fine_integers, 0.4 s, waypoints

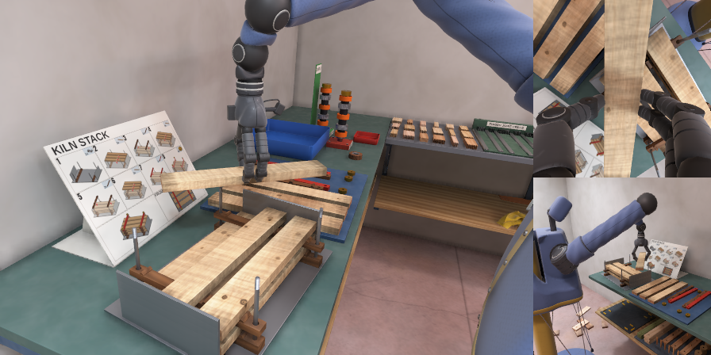R 707 5 1056, -1 0 -100, -84 54 0, 52, tips 0 -38 176, 15 36 178, -15 36 178. Base. Camera 193 617 1372, 55 -74 -39, -79 -61 5
70680,512,105613,14962,-27527,-1,5195,0,-3808,17629,1517,3641,17768,-1517,3633,17790,0,0,0

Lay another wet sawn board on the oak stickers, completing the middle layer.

69408,11676,105378,20557,-23580,-77,3743,0,-1444,16944,1517,1855,17364,-1517,1743,17298,-2,-3,-1
